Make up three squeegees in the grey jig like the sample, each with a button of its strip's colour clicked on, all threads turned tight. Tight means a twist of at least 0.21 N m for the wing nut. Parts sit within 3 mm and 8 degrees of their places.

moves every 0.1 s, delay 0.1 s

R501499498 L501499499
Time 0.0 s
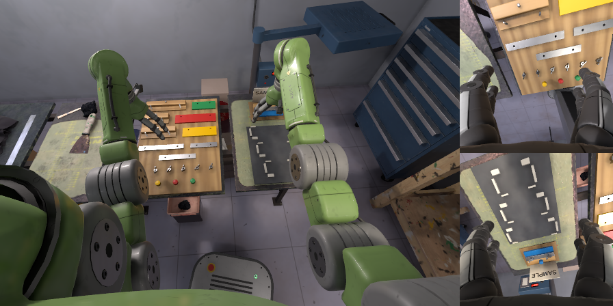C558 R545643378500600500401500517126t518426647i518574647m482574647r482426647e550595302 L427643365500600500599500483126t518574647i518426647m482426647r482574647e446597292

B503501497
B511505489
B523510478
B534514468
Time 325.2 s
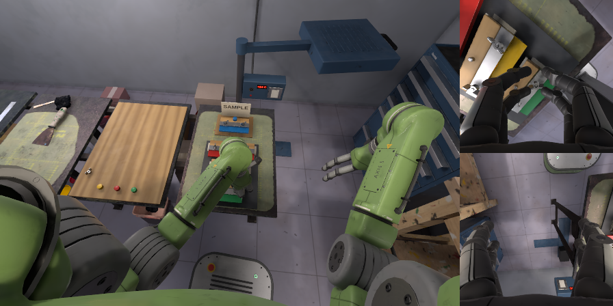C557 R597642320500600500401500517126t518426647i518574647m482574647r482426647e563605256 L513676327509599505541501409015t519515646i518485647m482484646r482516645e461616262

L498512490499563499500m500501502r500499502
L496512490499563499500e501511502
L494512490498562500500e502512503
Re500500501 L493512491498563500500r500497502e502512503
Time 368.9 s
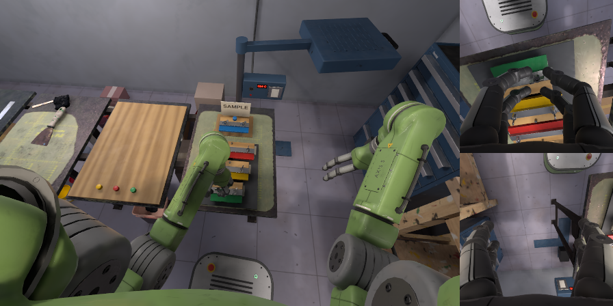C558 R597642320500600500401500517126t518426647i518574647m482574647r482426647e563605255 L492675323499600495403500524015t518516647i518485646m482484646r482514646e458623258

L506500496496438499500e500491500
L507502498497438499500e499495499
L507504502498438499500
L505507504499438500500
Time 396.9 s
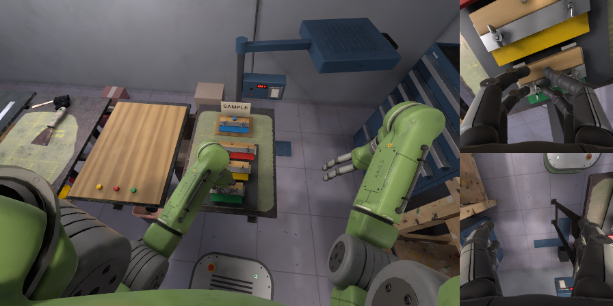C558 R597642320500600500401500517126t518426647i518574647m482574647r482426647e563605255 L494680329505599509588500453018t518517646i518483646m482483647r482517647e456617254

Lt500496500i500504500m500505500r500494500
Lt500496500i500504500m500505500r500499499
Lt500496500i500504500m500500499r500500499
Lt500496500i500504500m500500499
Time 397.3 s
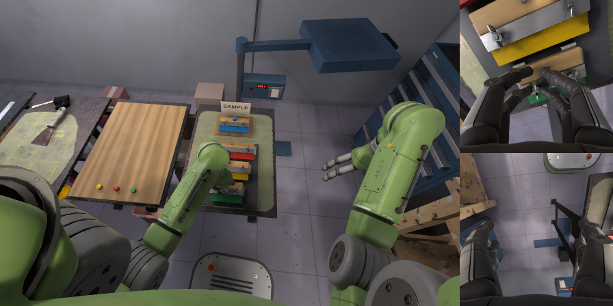C558 R597642320500600500401500517126t518426647i518574647m482574647r482426647e563605255 L494680329505599509588500453008t518511646i518488646m482487647r482513647e456617254

Lt500496500i500504500
Lt500496500i500504500
Lt500496500i500504500
Lt500498499i500504498m500505498r500494498
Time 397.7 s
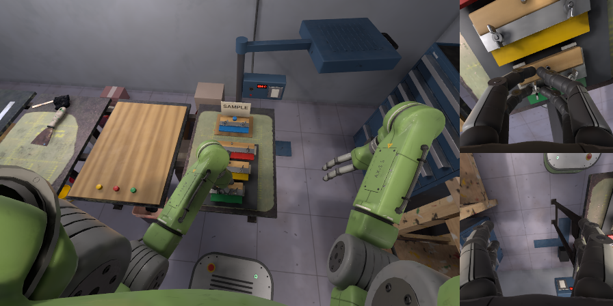C558 R597642319500600500401500517126t518426647i518574647m482574647r482426647e563605255 L494680329505599509588500453000t518506647i518492647m482486646r482514647e456617254

Lt500490494i500516491m500517492r500482492
L500499499500504500500t500495497i500508496m500509497r500490497
L502499497500523500500t500499499i500503499m500503499r500496499
L504500495500543500500
L504501494500555500500i500502499
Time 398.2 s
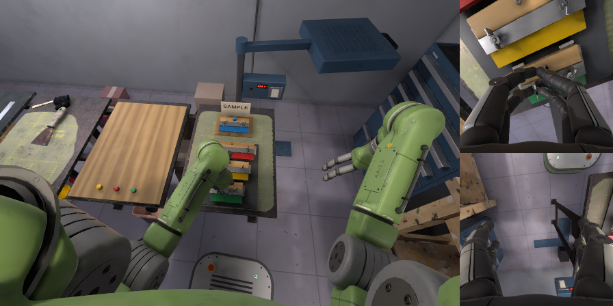C558 R597642320500600500401500517126t518426647i518574647m482574647r482426647e563605255 L495680328506599508582500442000t518506646i518494646m482489645r482511646e456617254

L503501493500557500500
L502501492500558500500
L500501491500558500500i500503499
L498501491500559499500e502508504
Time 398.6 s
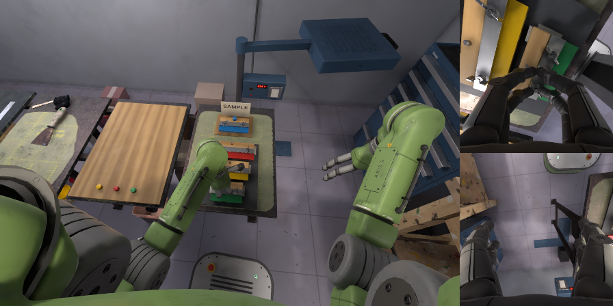C558 R597642320500600500401500517126t518426647i518574647m482574647r482426647e563605255 L497680326510600502517500401000t518506646i518493646m482489645r482512646e457619255

Re500500500 L497501491499558500500e502509505
L496501492499558500500
L495501493499558500500
L493501494500558500500
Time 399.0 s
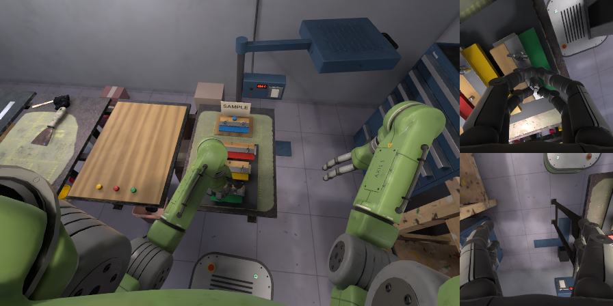C558 R597642320500600500401500517126t518426647i518574647m482574647r482426647e563605255 L496680322508599494439500421000t518506646i518493646m482489645r482512646e458621257

L492501495500558500500
L492501497499558500500
L492501499499558500500
L492501500500558500500
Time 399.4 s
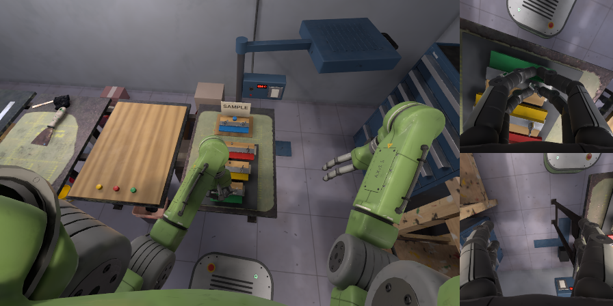C558 R597642320500600500401500517126t518426647i518574647m482574647r482426647e563605255 L493680321501599490400500491000t518506646i518493646m482489645r482512646e458623258

L492501501500558500500
Re500499500 L493501503500558501500e501513502
L494501504500554501500e501513502
L496500502500535500500e501508501
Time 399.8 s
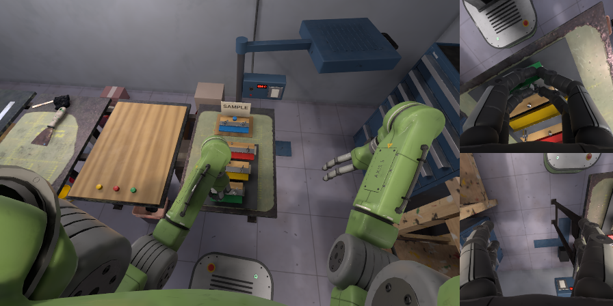C558 R597642320500600500401500517126t518426647i518574647m482574647r482426647e563605255 L490680322493599493426500567000t518506646i518493646m482488645r482513646e459627259

L498500500499514500500
Lr500495498
hold
L499501499500503500500
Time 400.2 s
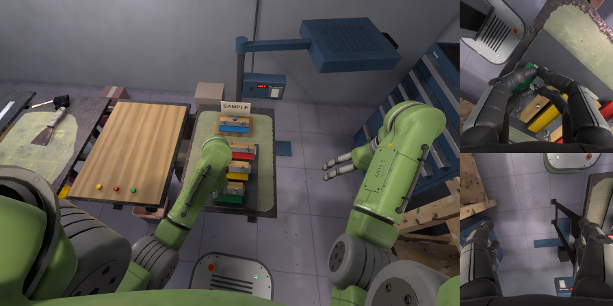C558 R597642319500600500401500517126t518426647i518574647m482574647r482426647e563605255 L489680323491599494449500586000t518506646i518493646m482488645r482513647e459629259

L498501500500515500500
L498501502500528500500
L498501503500535501500
L498501503500534501500
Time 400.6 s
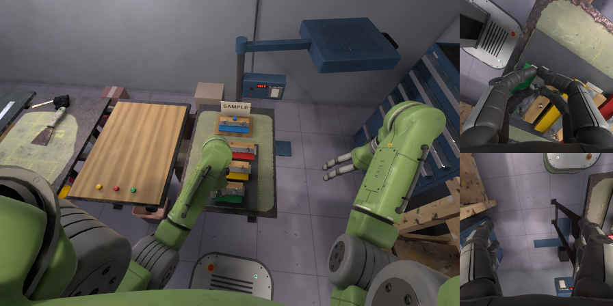C558 R597642319500600500401500517126t518426647i518574647m482574647r482426647e563605255 L488680324491599496466500594000t518506646i518493646m482488645r482514647e459630259

L499501502500523500500
hold
hold
hold
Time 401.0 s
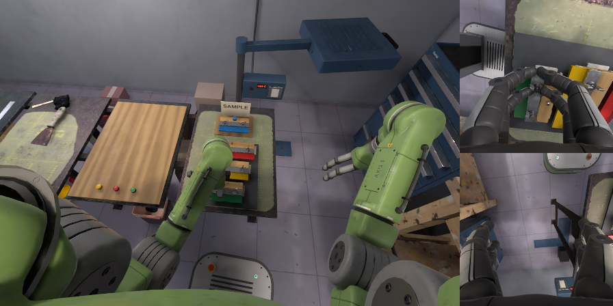C558 R597642319500600500401500517126t518426647i518574647m482574647r482426647e563605255 L488680325490599499497500600000t518506646i518493646m482488645r482515647e459632258

L499500499t500500499i500501499m500501500r500495498
L499500499500500501500t500509501i500492500m500494501r500503499
L499499498500497501500t500519501i500481501m500486501r500511500
L500499498500494500500t500520501i500479501m500484501r500514500
L500498498501491500500m500488500r500512500
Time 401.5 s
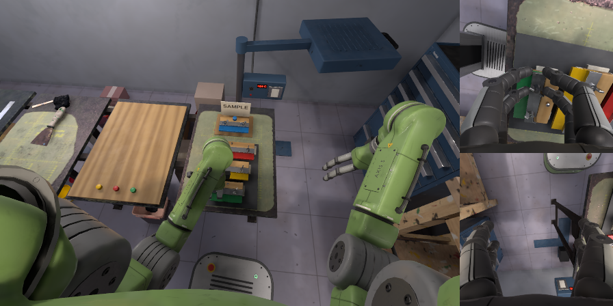C558 R597642319500600500401500517126t518426647i518574647m482574647r482426647e563605255 L488680324489599499493500600023t518520647i518482647m482479646r482521647e459632258

L500498497500488500500m500494500r500506500
L500497497500484500500m500498500r500502500
L499495498501483499500
L496488500502489494500
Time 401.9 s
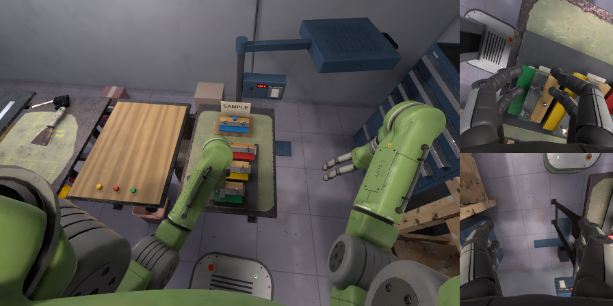C558 R597642319500600500401500517126t518426647i518574647m482574647r482426647e563605255 L488679324490599497474500597042t518529647i518471647m482471646r482529647e459630259

L491481504503494490500
L480480514503493492500
L468485523501488497500
L460491530500485500500
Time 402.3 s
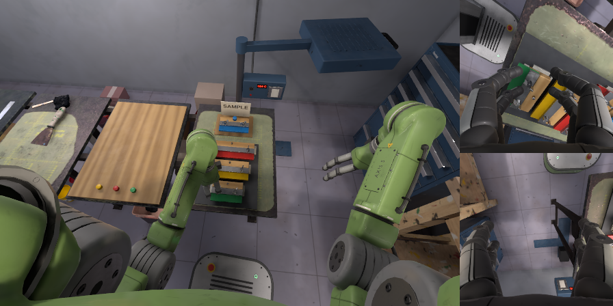C558 R597642320500600500401500517126t518426647i518574647m482574647r482426647e563605255 L483672328500600500462500592042t518529647i518471647m482471646r482529647e457629257

L456494532500484500500
Re500499500 L453496529500484501500e498501522
L451496525501485501500
L449497520501485501500
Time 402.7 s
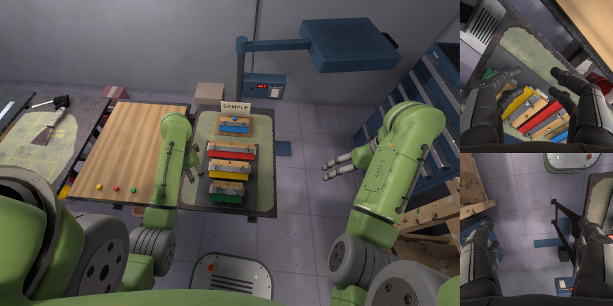C558 R597642319500600500401500517126t518426647i518574647m482574647r482426647e563605255 L465670340501600499442501581042t518529647i518471647m482471646r482529647e458627265

L447498517500485501500
L445498513500485501500
L445498510501485501500
L445499504501485501500
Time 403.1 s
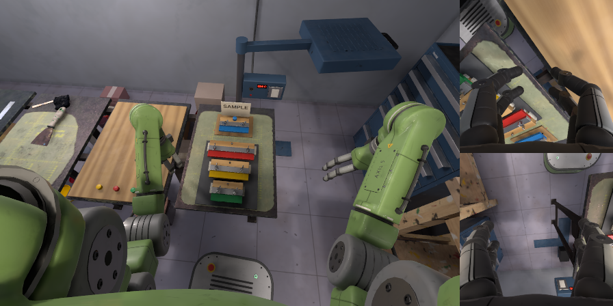C558 R597642319500600500401500517126t518426647i518574647m482574647r482426647e563605255 L443669347501600500426501567042t518529647i518471647m482471646r482529647e454626273

L445500500500484501500
L445501494500484501500
L446503488500484501500
L448506482500483501500
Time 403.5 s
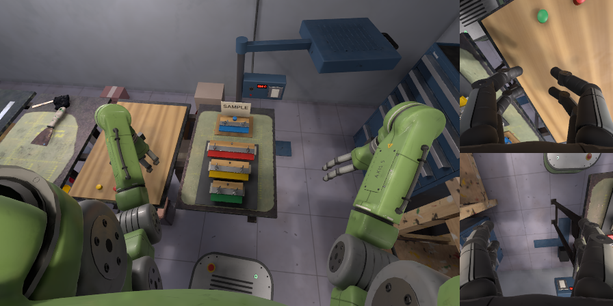C558 R597642319500600500401500517126t518426647i518574647m482574647r482426647e563605255 L420670347501600500413501549042t518529647i518471647m482471646r482529647e448625277

L451509480500482501500
L456512478500482501500
L462512478500482501500
L471510481500485502500
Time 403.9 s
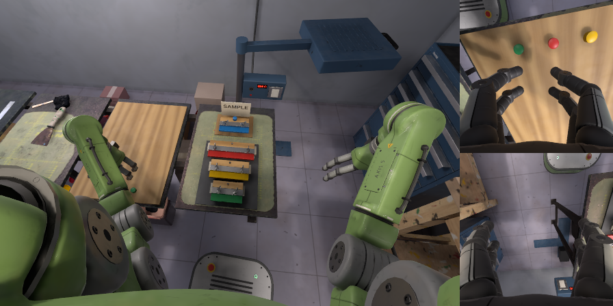C558 R597642319500600500401500517126t518426647i518574647m482574647r482426647e563605255 L400674339501600500403501525042t518529647i518471647m482471646r482529647e442626276

L479508486500489501500e495506497
L487505490500493501500e497506498
L493503494500496501500
L497501497
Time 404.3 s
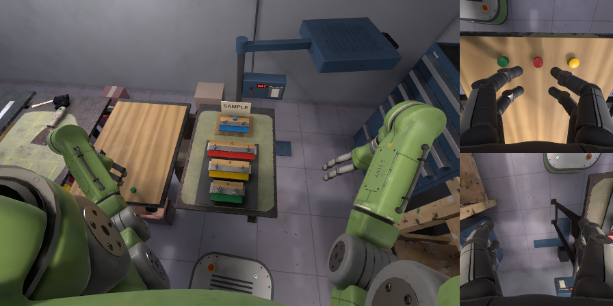C558 R597641319500600500401500517126t518426647i518574647m482574647r482426647e564605255 L392677334500600500401500510042t518529647i518471647m482471646r482529647e440628275

hold
hold
L501499499
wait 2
L501499499
hold
L501499499
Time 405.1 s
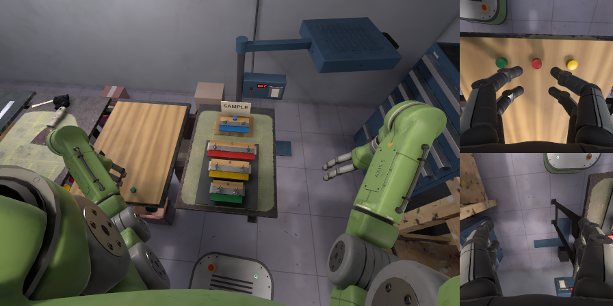C558 R597641319500600500401500517126t518426647i518574647m482574647r482426647e563605255 L392677333500600500400500510042t518529647i518471647m482471646r482529647e440628275

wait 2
L500505499t500494500i500505500m500505500r500495500
L500511499
L500514499t500494500i500505500m500505500r500495500
L500514499t500494500i500505500m500505500r500495500
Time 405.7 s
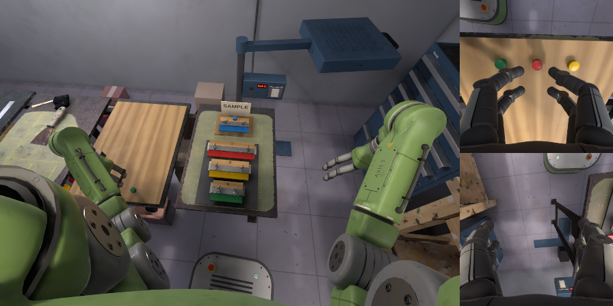C558 R597642319500600500401500517126t518426647i518574647m482574647r482426647e563605255 L392679333500600500400500510034t518524647i518474647m482474646r482526647e440629275

L500512499t500494500i500505500m500504500r500495500
L500510499t500494500i500505500m500504500r500495500
L500508499t500494500i500505500m500504500r500495500
L501508499t500494500i500505500m500504500r500495500
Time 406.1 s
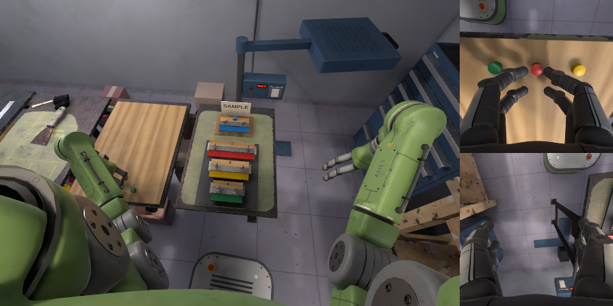C558 R597641319500600500401500517126t518426647i518574647m482574647r482426647e563605255 L391684333500600500400500510021t518517647i518480647m482479646r482520647e440630274

Lt500499500i500502500m500504500r500495500
Li500500499m500504500r500495500
Lm500504500r500495500
Lm500505500r500495500
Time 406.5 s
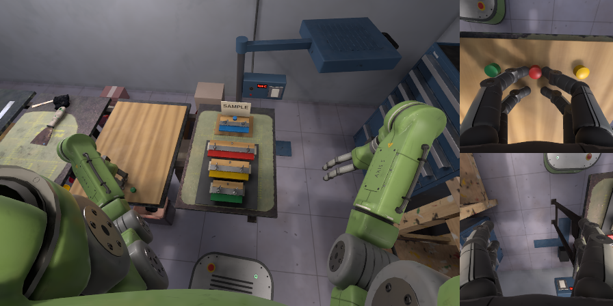C558 R597642319500600500401500517126t518426647i518574647m482574647r482426647e563605255 L391686333500600500400500510018t518515647i518481647m482484646r482514647e440631274

Lm500505500r500495500
Li500499500m500505500r500495500
Lm500505500r500495500
Lm500505500r500495500
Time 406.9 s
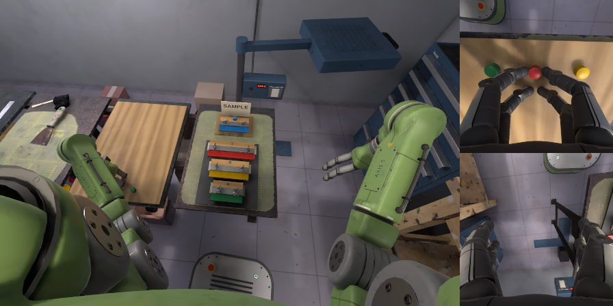C558 R597641319500600500401500517126t518426647i518574647m482574647r482426647e563605255 L392686333500600500400500510018t518515647i518480646m482489646r482509647e440631274

Lm500505500
Lt500495499i500505499m500505498r500495498
Lt500489496i500513496m500512494r500487493
L500499499t500485494i500520493m500519490r500480489
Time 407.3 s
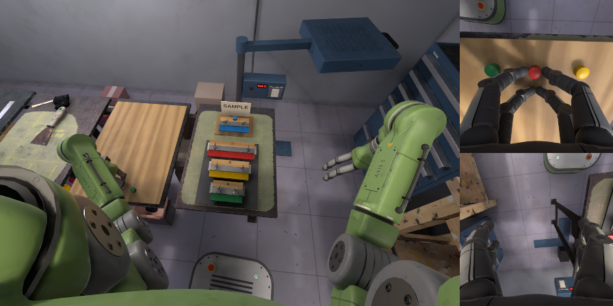C558 R597642319500600500401500517126t518426647i518574647m482574647r482426647e563605255 L392686333500600500400500510018t518514647i518480646m482493647r482506647e440631274

L500489499t500488495i500517494m500516492r500483491
L501476500t500493497i500511496m500510495r500490495
L508464503t500495497i500509497m500508496r500492496
L518460508t500494498i500510497m500509496r500491496
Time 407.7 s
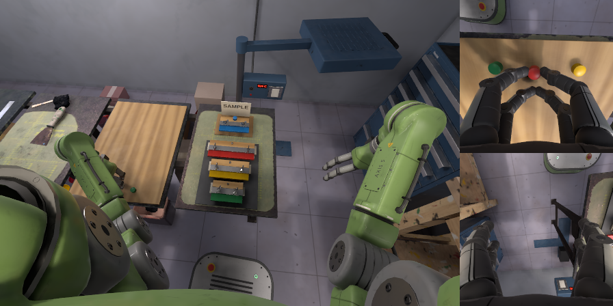C558 R597641319500600500401500517126t518426647i518574647m482574647r482426647e564605255 L392682333500600500400500510014t518512647i518481646m482494646r482505646e440630274

L532470515t500492497i500512496m500511495r500488495
L544484521t500490496i500514495m500513494r500486493
L551493524t500489495i500516494m500515492r500484492
L552495525t500488494i500517493m500517491r500483490
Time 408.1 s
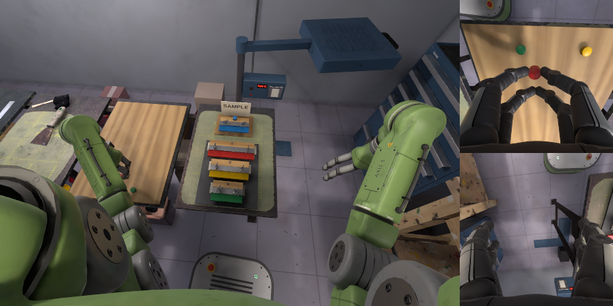C558 R597641319500600500401500517126t518426647i518574647m482574647r482426647e563605255 L404670339499600500400499510014t518512647i518482646m482494646r482505646e444625276

L552496525t500487494i500519492m500518490r500481490
L552496524
L552497524
Re500499501 L551497524e511498515
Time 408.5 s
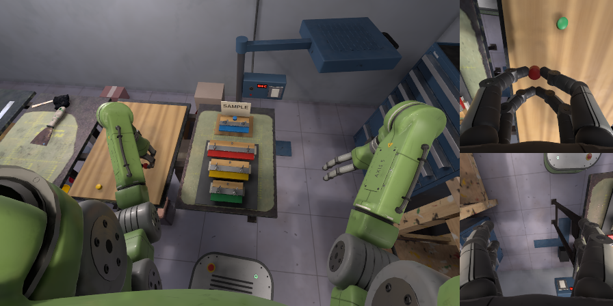C558 R597642319500600500401500517126t518426647i518574647m482574647r482426647e563605255 L425669350499600499400499510014t518511646i518482646m482494646r482504646e449623278

L552498525
L552498525
L552499525
L551499524
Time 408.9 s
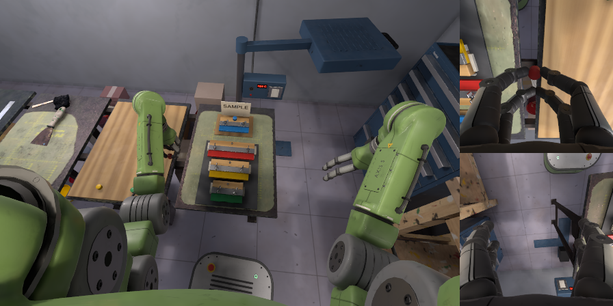C558 R597642319500600500401500517126t518426647i518574647m482574647r482426647e563605255 L447668360499600499400499510014t518511646i518482646m482494646r482504646e454621285

L551501524
L551502524501500499500
L551503524
L550504524
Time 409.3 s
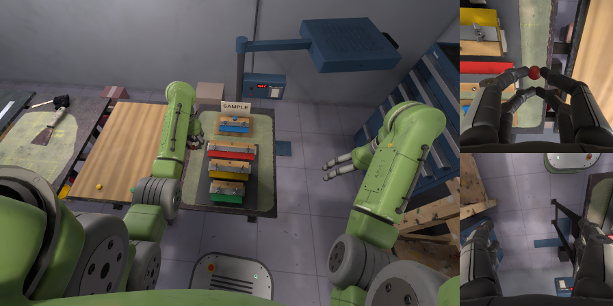C558 R597642319500600500401500517126t518426647i518574647m482574647r482426647e563605255 L468669371499600499400499510014t518511646i518482646m482494646r482504646e461618295

L550506525
L550506524
L547507523
L543506520
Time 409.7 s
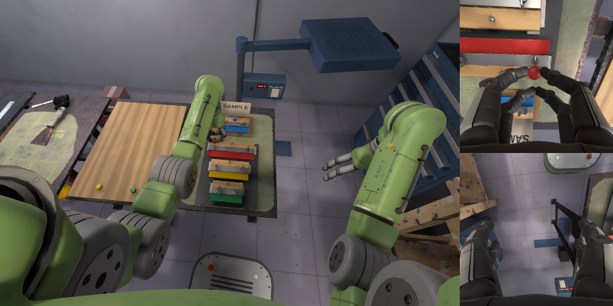C558 R597642319500600500401500517126t518426647i518574647m482574647r482426647e563605255 L489672381499600499400499510014t518511646i518482646m482494646r482504646e470612306

L533505516
L525503512
L515502508
L508501504
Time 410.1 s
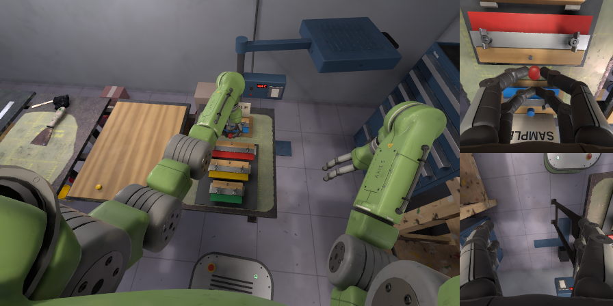C558 R597642319500600500401500517126t518426647i518574647m482574647r482426647e563605254 L504674388499600499400499510014t518511646i518482646m482494646r482504646e478605315

Lt500490496i500517494m500515493r500484492
L500500499t500494498i500511497m500509496r500490496
L499499500t500495498i500508497m500507497r500492496
hold
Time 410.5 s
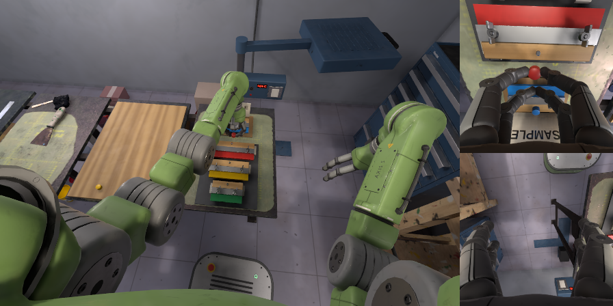C558 R597642319500600500401500517126t518426647i518574647m482574647r482426647e563605254 L507675389500600500400500510014t518512647i518482646m482494646r482505646e480603317

L498499498
L497500493
L496502488
L495504486
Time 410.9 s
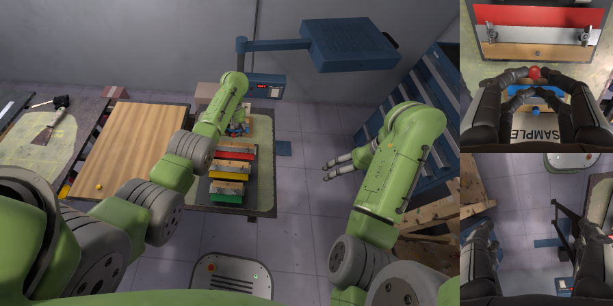C558 R597642319500600500401500517126t518426647i518574647m482574647r482426647e563605254 L507675389500600500400500510015t518512647i518482646m482493646r482505646e480604316

L496504488
L496505491
L498505494
L499505496
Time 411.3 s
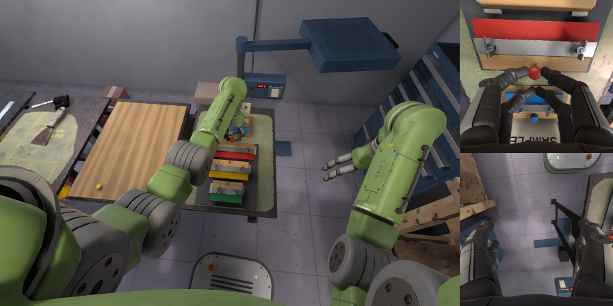C558 R597642319500600500401500517126t518426647i518574647m482574647r482426647e563605255 L505677384500600500400500510015t518512647i518482646m482493646r482505646e478609312

L499505498
L499506499
L499506499
L499504498
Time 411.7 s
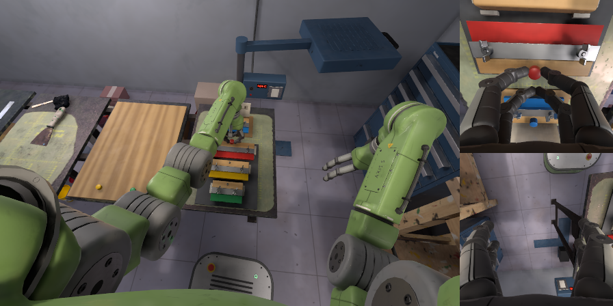C558 R597642319500600500401500517126t518426647i518574647m482574647r482426647e563605255 L505679383500600500400500510015t518512647i518482646m482493646r482505646e478610311

L499501499
hold
hold
hold
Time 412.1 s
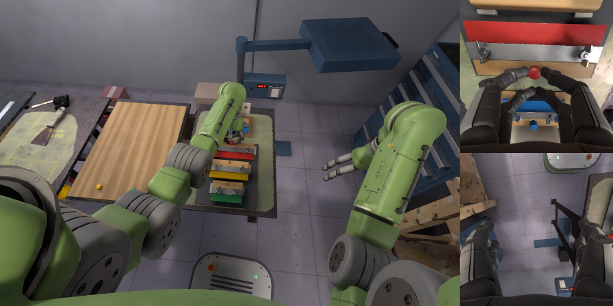C558 R597642319500600500401500517126t518426647i518574647m482574647r482426647e563605255 L505681383500600500400500510015t518512647i518481646m482493646r482505646e478610311

hold
hold
L498499499
hold
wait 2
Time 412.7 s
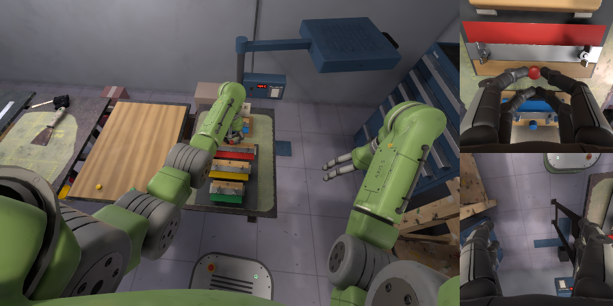C558 R597642319500600500401500517126t518426647i518574647m482574647r482426647e563605255 L505681383500600500400500510015t518512646i518481646m482493646r482505646e478610311

L499500499t500497499i500505499m500504498r500496498
L499501499t500501500i500501500m500501500r500499500
Li500499500m500499500r500501500
L499499499t500502500i500499500m500498500r500502500
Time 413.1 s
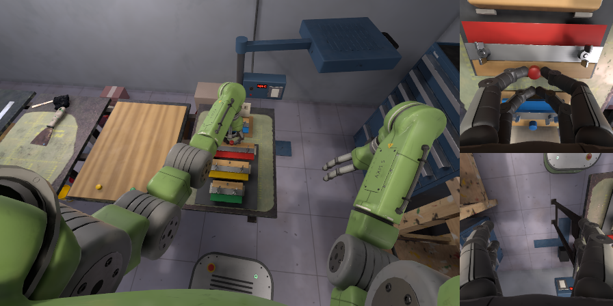C558 R597642319500600500401500517126t518426647i518574647m482574647r482426647e563605255 L505681383500600500400500510017t518513647i518480646m482492647r482506647e478610311

L500495499t500502500i500498500m500498500
L501491500t500503500i500497500m500497500r500503500
L501489500t500507500i500493500m500489500r500512500
L501489500t500505500i500495500m500489500r500513500
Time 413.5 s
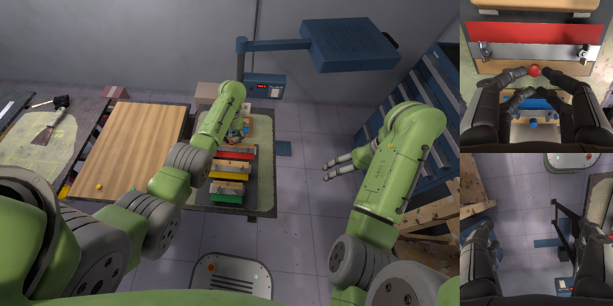C558 R597642319500600500401500517126t518426647i518574647m482574647r482426647e563605255 L505679384500600500400500510023t518516647i518477646m482489646r482509646e478609311

Li500498500
Lt500501500i500501500
L500499499i500503500
Li500504500r500501500
Li500504500
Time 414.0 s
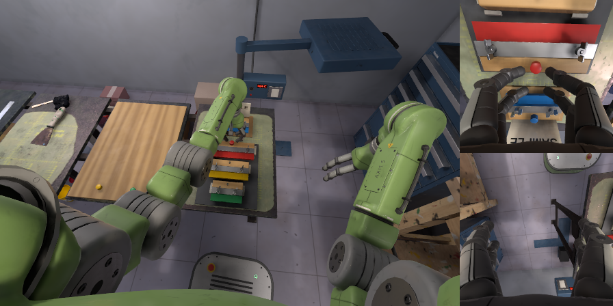C558 R597642319500600500401500517126t518426647i518574647m482574647r482426647e563605255 L506677384500600500400500510029t518521647i518475646m482479647r482520646e478608312

hold
Lt500495500i500504500m500505500r500495500
Li500505500
Lt500495500m500505500r500495500
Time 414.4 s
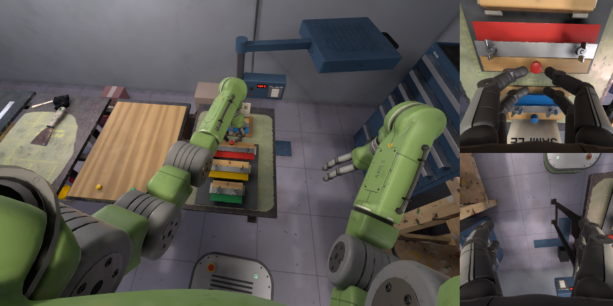C558 R597642319500600500401500517126t518426647i518574647m482574647r482426647e563605255 L506677384500600500400500510022t518518647i518480646m482481647r482519647e478608312

Lt500495500i500505500m500505500r500495500
Lt500495500i500505500m500505500r500495500
Lt500495500i500505500m500505500r500495500
Lt500495500i500505500m500505500r500495500
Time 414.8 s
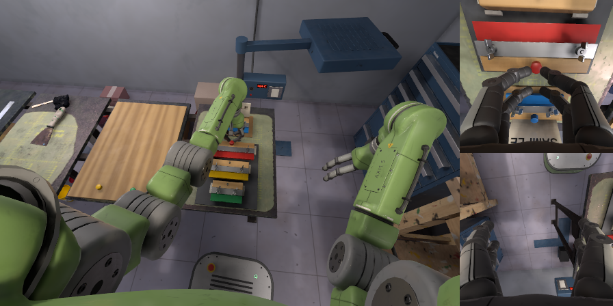C558 R597642319500600500401500517126t518426647i518574647m482574647r482426647e563605255 L506677384500600500400500510010t518512647i518486646m482487647r482513647e478608312

Lt500495500i500505500m500505500r500495500
Lt500495500i500505500m500505500r500495500
Lt500496500i500505500m500505500r500495500
Li500505500
